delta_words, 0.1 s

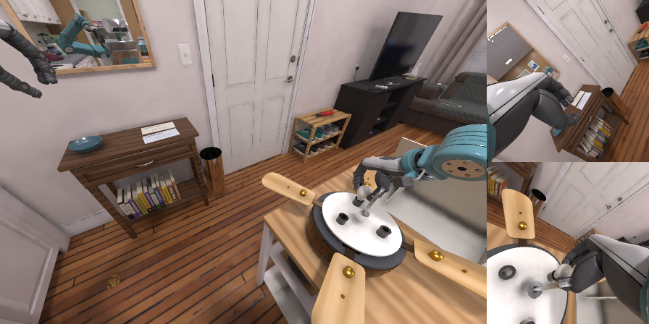R 340 349 305, 4 100 -3, -10 3 99, 28, tips 14 23 124, 21 65 125, 4 67 126. L -388 78 333, -1 94 34, 5 34 -94, 26, tips 15 -26 124, 21 -68 125, 5 -68 125. Base. Head 0 39. Camera 543, 0 63 78, 100 0 0

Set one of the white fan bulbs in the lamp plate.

R up 1 close 15t502507499i500495499m500499500 L right 0 close 1t500500500i500499500m500501500 B500500500 E500500
